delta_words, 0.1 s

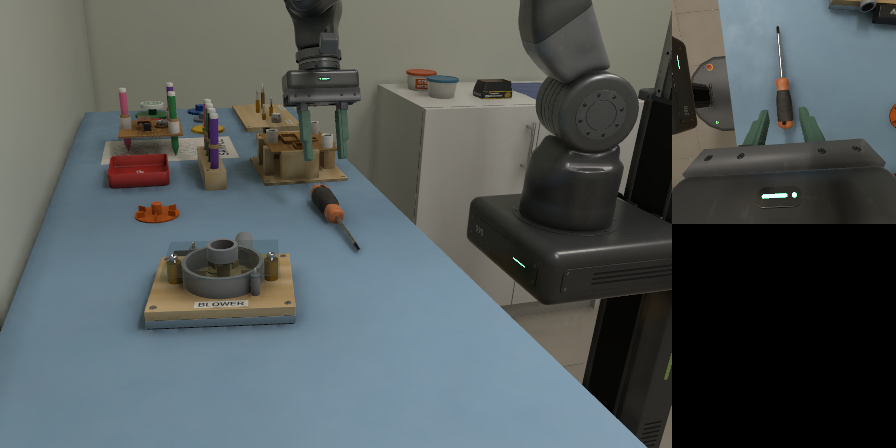R -9 258 911, 10 94 -33, -96 0 -29, 43. Base. Camera 1172, 1 38 92, 100 -3 0

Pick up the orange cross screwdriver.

R left 1 down 16 away 3 tipnear 7 tipright 2 open 7 B500500500
